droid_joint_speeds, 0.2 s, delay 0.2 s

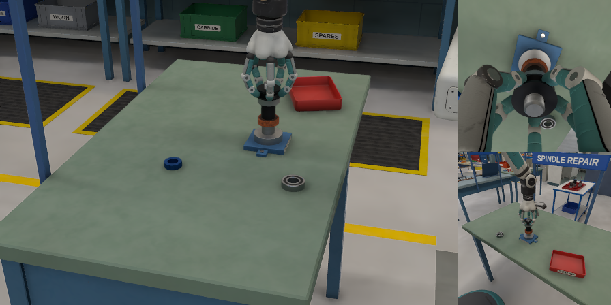R joints 15 41 104 0 35 -164, 571 -134 145, 0 0 -100, -86 52 0, 44, tips 0 -30 147, 28 -9 147, 18 24 147, -18 25 147, -29 -9 147. Torso joints 859. Base. Camera 91 1225 724, 35 -81 -46, -92 -39 -2

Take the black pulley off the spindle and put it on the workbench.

[-0.06, -0.30, 0.04, 0.00, 0.25, 0.07, 0.83, 0.000, 0.008, -0.005, -0.010, 0.001, -0.005, -0.007, -0.010, -0.009, 0.007, -0.011, -0.004, 0.012, 0.005, -0.009, 0.000, 0.000, 0.000, 0.00]
